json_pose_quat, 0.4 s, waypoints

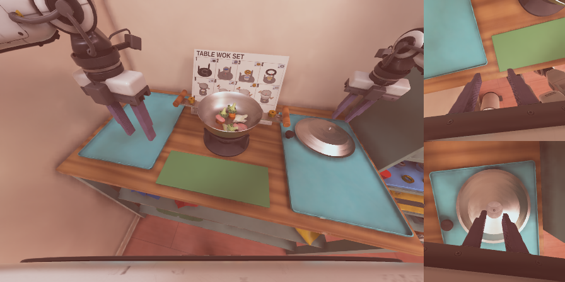R 573 -506 132, 15 -8 -99, -46 -89 0, 34. L 418 199 207, 0 0 -100, -29 -96 0, 58. Base. Head 0 50. Camera 147 0 493, 64 0 -77, 0 -100 0
{"right": {"position": [0.573, -0.506, 0.132], "rotation": [0.023, 0.968, -0.235, 0.083], "gripper": 0.034}, "left": {"position": [0.418, 0.199, 0.207], "rotation": [0.001, -0.989, 0.148, 0.000], "gripper": 0.058}, "base": [0.000, 0.000, 0.000], "head": [-0.001, 0.873]}

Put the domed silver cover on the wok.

{"right": {"position": [0.581, -0.510, 0.072], "rotation": [0.022, 0.968, -0.235, 0.084]}}
